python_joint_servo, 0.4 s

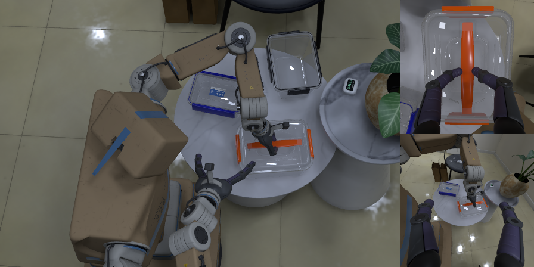R joints 130 31 -73 135 -45 0 -140, 295 46 492, 19 85 -50, 98 -14 14, 126, tips 0 -74 146, 0 74 147. L joints 112 33 -123 118 -63 -23 -88, 439 265 130, 34 6 -94, 18 -98 0, 17, tips 0 17 144, 0 -16 145. Torso joints 226. Camera 368 -532 1945, -9 41 -91, 99 8 -6
right.servo_j([2.274, 0.536, -1.268, 2.363, -0.785, 0.003, -2.435])
right.gripper.move(0.126)
right.move_thumb(0.000, -0.074, 0.146)
right.move_index(0.000, 0.074, 0.147)
left.servo_j([1.956, 0.582, -2.142, 2.062, -1.098, -0.397, -1.543])
left.gripper.move(0.017)
left.move_thumb(0.000, 0.017, 0.144)
left.move_index(0.000, -0.016, 0.145)
torso.move(0.226)

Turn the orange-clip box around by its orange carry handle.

right.servo_j([2.276, 0.536, -1.266, 2.362, -0.785, 0.004, -2.434])
left.servo_j([1.955, 0.482, -2.134, 1.998, -1.166, -0.348, -1.288])
left.gripper.move(0.002)
left.move_thumb(0.000, -0.003, 0.135)
left.move_index(0.000, 0.014, 0.129)
